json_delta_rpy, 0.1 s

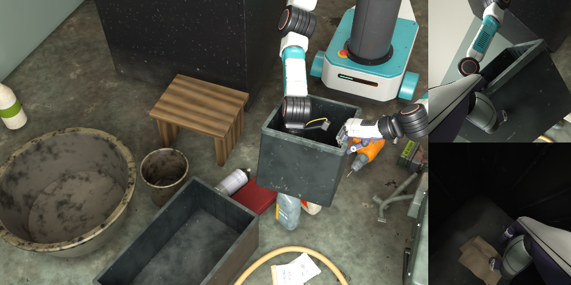R 768 -52 349, -31 -1 -95, 95 6 -31, 14, tips 15 25 122, 14 72 123, 6 36 87, -9 32 78, -18 32 70. L 724 77 454, 26 -29 -92, 12 96 -27, 2, tips 15 -32 122, 22 -51 120, 4 -48 120, -12 -48 119, -27 -56 107. Camera 1650 192 1583, -55 -32 -77, -43 90 -7

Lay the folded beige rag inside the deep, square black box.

{"right": {"position": {"x": -0.8, "y": 0.1, "z": 7.1}, "rotation": {"roll": 0.0, "pitch": -0.9, "yaw": -0.2}}, "left": {"grip": 0.00, "little": {"little_x": 0.2, "little_y": -1.4, "little_z": 0.6}}}
